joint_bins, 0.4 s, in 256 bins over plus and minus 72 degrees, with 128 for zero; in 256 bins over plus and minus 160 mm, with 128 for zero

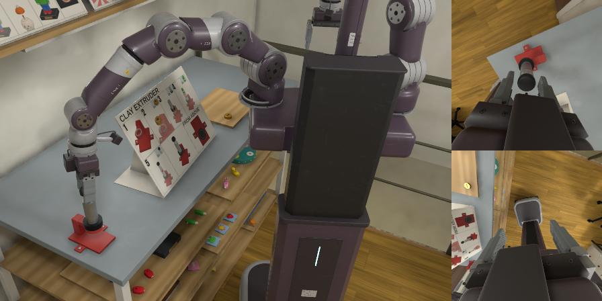R joints -30 8 6 112 0 55 30, 348 -23 391, 0 0 -100, 0 -100 0, 94. L joints 123 49 21 61 0 43 0, -228 637 189, -6 8 -99, 84 54 0, 52. Torso joints 816. Base. Camera -1042 259 909, 82 2 -57, 5 -100 3

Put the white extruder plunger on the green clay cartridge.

128 128 128 128 128 128 128 255 128 124 128 130 128 130 128 170 128 128 128 128
